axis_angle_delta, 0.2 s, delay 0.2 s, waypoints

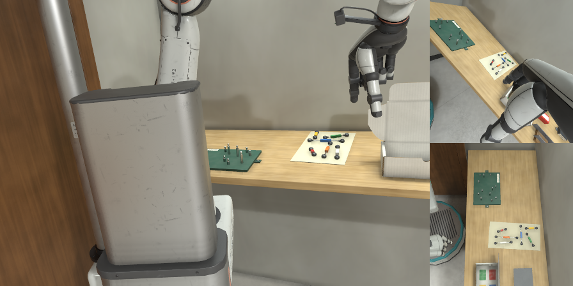R 154 -457 286, 0 0 -100, 100 0 0, 97, tips 21 -16 175, 22 143 178, 9 62 112, -15 57 97, -31 54 93. Camera -706 -171 496, 94 10 -31, 7 -99 -11

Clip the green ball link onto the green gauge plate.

position: 0.8 0.1 -0.3; rotation: -0.06 0.99 0.15 3.6; gripper: 8.4; thumb: 0.0 1.1 0.1; index: 0.0 -1.0 0.0; middle: 0.0 -0.1 -0.6; ring: 0.1 0.0 -0.3; little: 0.1 0.2 -0.9
